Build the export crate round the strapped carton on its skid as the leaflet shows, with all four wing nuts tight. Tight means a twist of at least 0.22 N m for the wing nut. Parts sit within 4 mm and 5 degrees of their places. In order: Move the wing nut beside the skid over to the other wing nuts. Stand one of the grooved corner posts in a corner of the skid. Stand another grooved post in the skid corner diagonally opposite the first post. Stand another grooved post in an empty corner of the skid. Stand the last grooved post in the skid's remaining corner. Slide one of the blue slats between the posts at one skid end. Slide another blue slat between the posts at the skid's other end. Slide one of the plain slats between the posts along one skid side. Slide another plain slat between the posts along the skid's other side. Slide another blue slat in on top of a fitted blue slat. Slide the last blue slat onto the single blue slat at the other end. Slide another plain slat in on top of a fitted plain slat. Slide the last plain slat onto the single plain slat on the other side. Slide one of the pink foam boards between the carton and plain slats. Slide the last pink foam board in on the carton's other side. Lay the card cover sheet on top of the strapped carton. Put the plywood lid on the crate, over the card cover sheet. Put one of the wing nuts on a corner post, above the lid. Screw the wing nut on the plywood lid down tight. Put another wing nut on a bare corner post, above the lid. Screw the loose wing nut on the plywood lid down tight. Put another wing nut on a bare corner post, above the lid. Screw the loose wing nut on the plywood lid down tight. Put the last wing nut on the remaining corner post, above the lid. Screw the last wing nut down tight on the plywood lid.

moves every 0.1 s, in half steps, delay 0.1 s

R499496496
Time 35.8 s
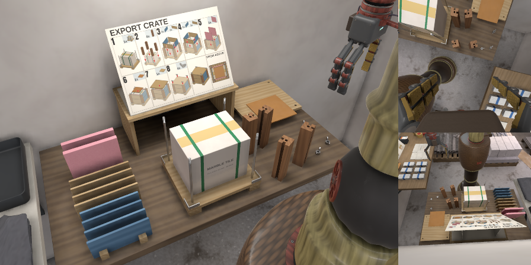C542 R596619429500600500574500567132e571483353

B503498500
B511493500
R500498500 B521487500
B525483499
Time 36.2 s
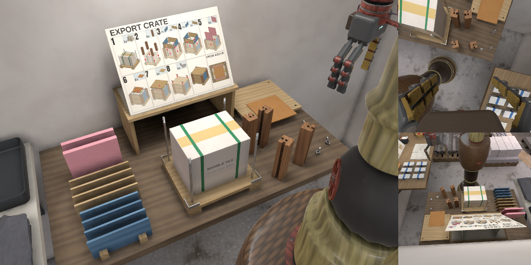C542 R595619433500600500574500567132e570483358

B522485499
B513491500
hold
hold
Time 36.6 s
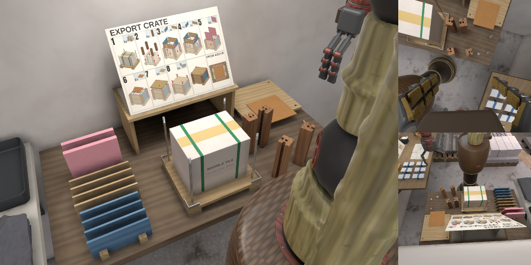C542 R594620443500600499574501567132e569483364

hold
hold
hold
hold
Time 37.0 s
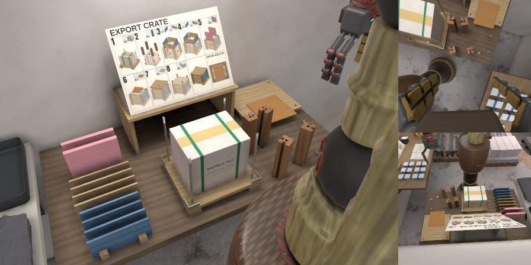C542 R594619440500600500574500567132e569483364

hold
hold
hold
hold
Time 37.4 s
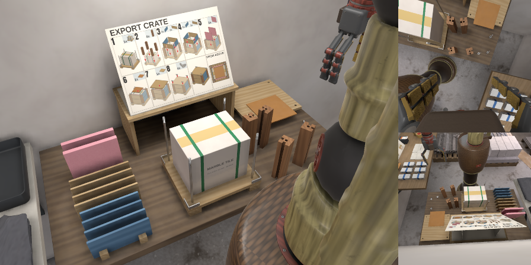C542 R594619441500600500574500567132e569483364

R498492499
R493486502500498500495
R477484505500494500500
R460490505500488500486
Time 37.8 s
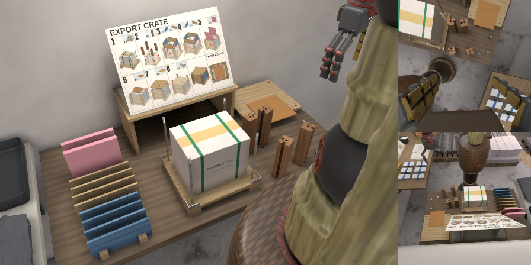C542 R593618442500600500574500568132e569483364

R435498509503482499500
R416508515503476499474
R393524522503470499500
R376540527503464499470
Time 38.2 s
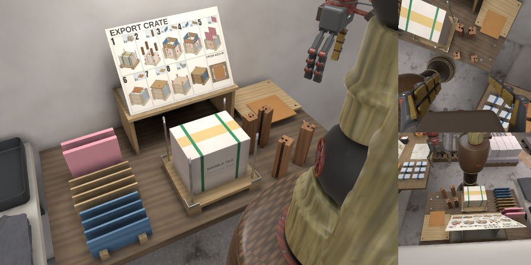C542 R577619445501600501562499579114e562483366

R367550530502462501500
R363554529502460501474
R363556529504460501500
R364558527506460502479
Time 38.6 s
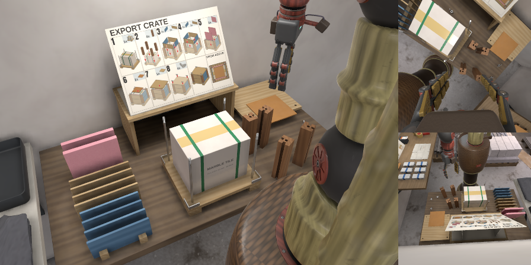C542 R553629451502600501541498591082e555486372

R364558527506460502500
R366560527504460501477
R365562529503460503500
R365566529503460503479
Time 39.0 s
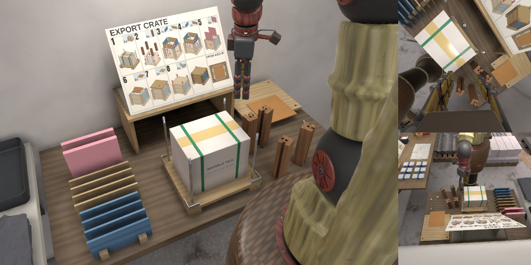C542 R522643457502600504511496599052e539497385

R367566530505460504500
R368568526506460502478
R370566527505460504500
R373570526503462503484
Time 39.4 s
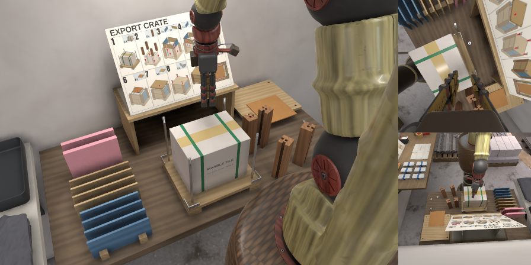C542 R499656462500600506487494599029e528506392

R387578526503466503500
R403590523503472503490
R428596519505478504500
R448594516503484503500
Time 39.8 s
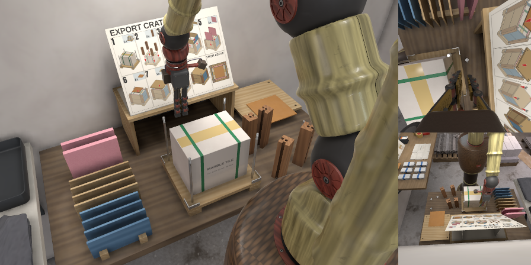C542 R475675468498600507464493593013e511526402

R469584510503490503500
R485572507
R496552505
R501532503
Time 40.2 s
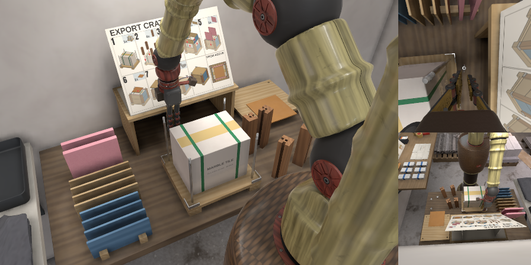C542 R470690470497600507460492591013e506539407

R502512501
R503502499
hold
hold
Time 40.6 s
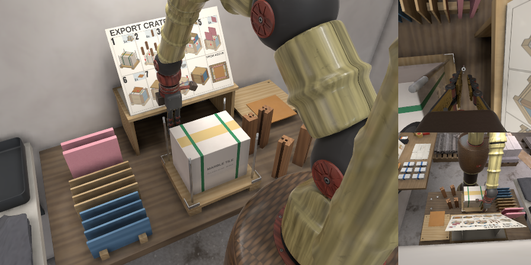C542 R471692470496600508460491591013e506541408

hold
hold
hold
R501494496
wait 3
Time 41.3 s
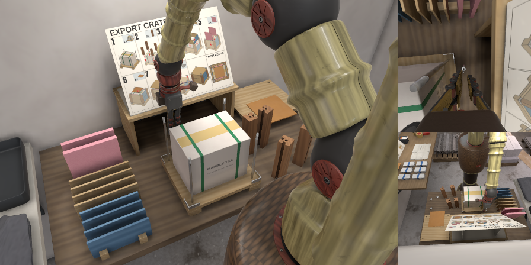C542 R471692470496600508460491591013e506541407

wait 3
R501496496
R502498494
R502498494
hold
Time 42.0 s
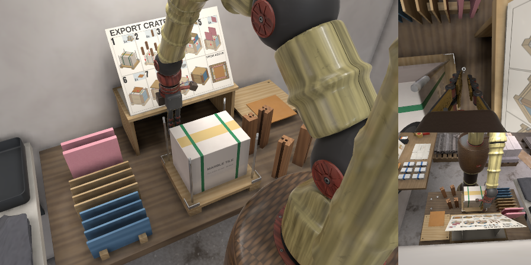C542 R471692470496600508460491591013e506541407

hold
R501500498
R501504498
R501514498
R501522498
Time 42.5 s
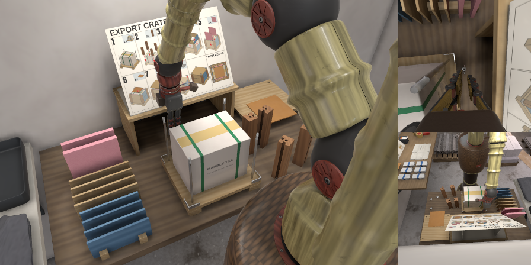C542 R471693470496600508460491591013e506542408

R501532498498498499500
R499534502
R499536502500500500500
R499534502
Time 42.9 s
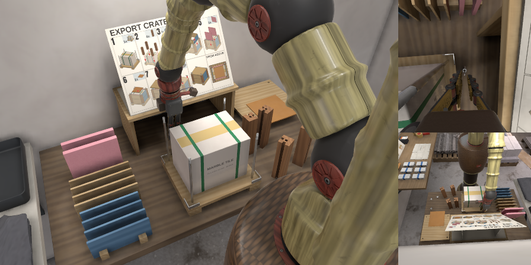C542 R471700470497600507460492591013e505548410

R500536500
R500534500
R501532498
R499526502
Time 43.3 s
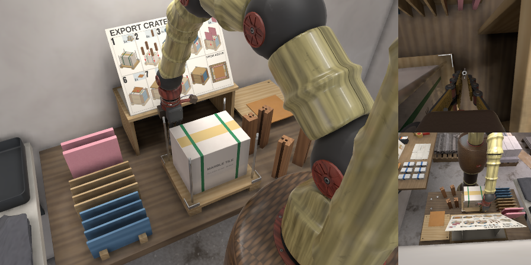C542 R470708470497600507460492591013e504555412

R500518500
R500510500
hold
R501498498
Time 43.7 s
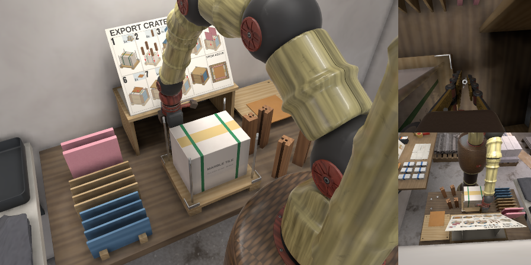C542 R470712471497600507460492591013e504558412

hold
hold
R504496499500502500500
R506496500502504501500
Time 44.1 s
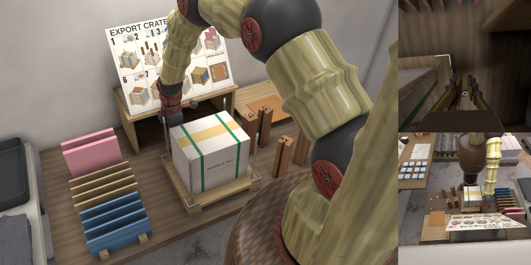C542 R470712471497600507460492591013e504558412

R511496504504510501500
R514496507504514501500
R518496508504516501500
R518496508504516501500
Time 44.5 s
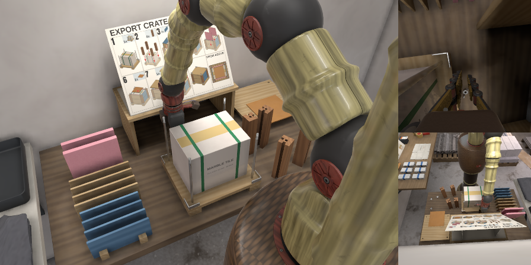C542 R472712473497599509467490594013e505557413

R515496505504512501500
R509496503504508501500
hold
hold
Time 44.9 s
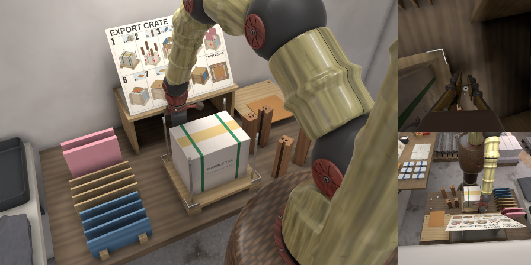C542 R475712474496599512474487596013e506557413

hold
hold
R504496499
R509496503501500498503
R521496507
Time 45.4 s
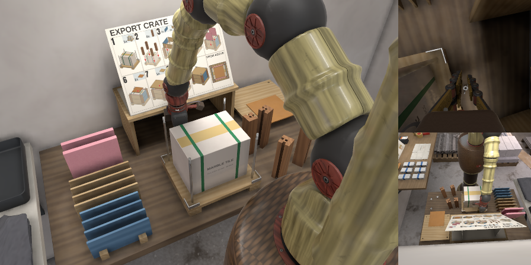C542 R476712474497599512474487596013e507557413

R528494512
R533494514
R533494514
R526496509
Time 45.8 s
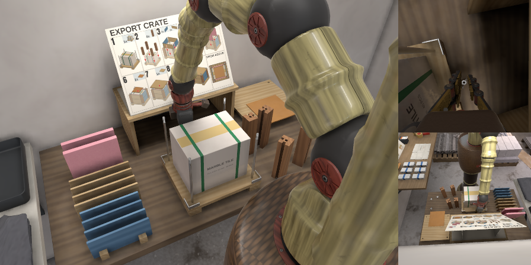C542 R481712477497599512474487596016e509557414

R515496505
R506496500
hold
hold
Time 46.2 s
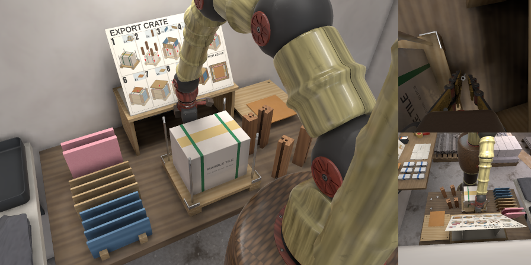C542 R484712478497599512474487596016e512556415

hold
R501500498
R500504500
R500512500
R500518500499498502500
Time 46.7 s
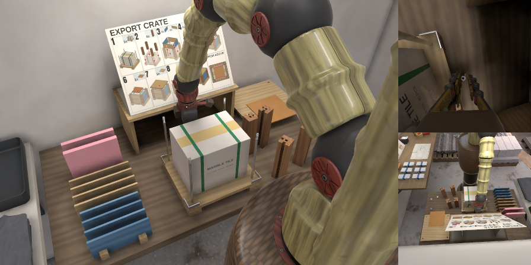C542 R484712478497599512474487596016e512557415

R500526500
R499526502
R500524500
R501520498
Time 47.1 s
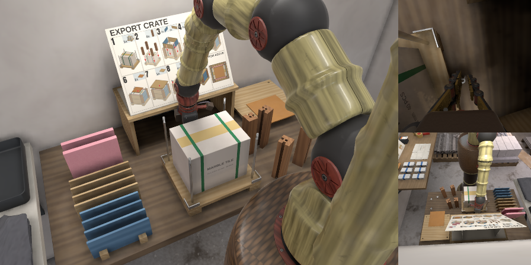C542 R483718479496599512474488596016e512562417

R500512500
R501506498
R501500498
hold
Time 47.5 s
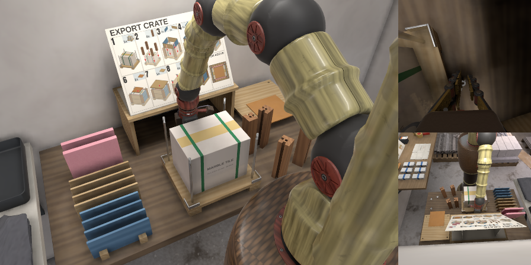C542 R483721480496599512474488596016e511566417

R499496497500500500483
hold
hold
hold
R501496498
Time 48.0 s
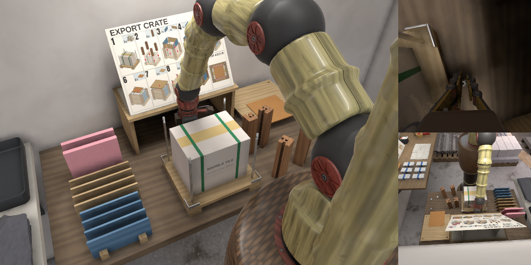C542 R483722480496599512474488596005e511566417

hold
hold
hold
hold
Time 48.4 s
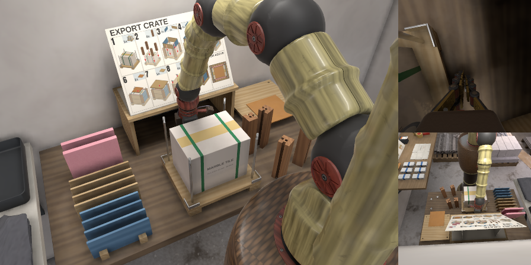C542 R483722480496599512474488596003e511566417

hold
R501486496
R500474494
R501452492
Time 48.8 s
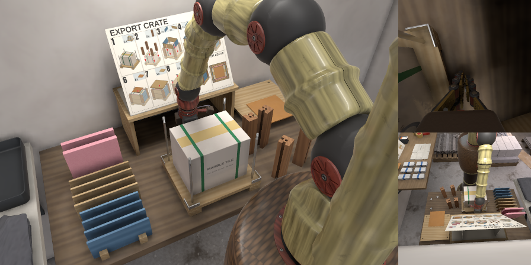C542 R483720480496599512474487596002e512564417

R502432488
R503404486
R503384484
R504366482
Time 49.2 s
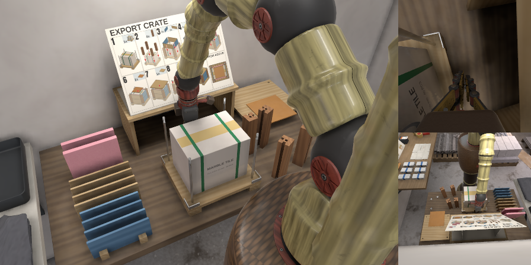C542 R484703477496599513474487596002e513548413

R505356480
R507354479
R514360479
R531380477
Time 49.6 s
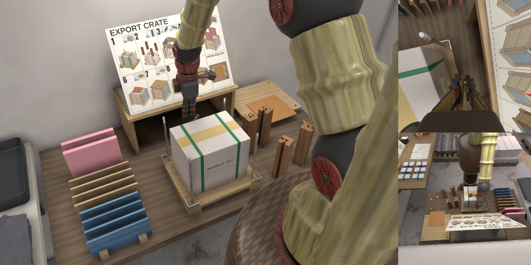C542 R486675474496599513474487596002e517525404

R549402475
R573432472496500499500
R595456471494500498500
R617484469
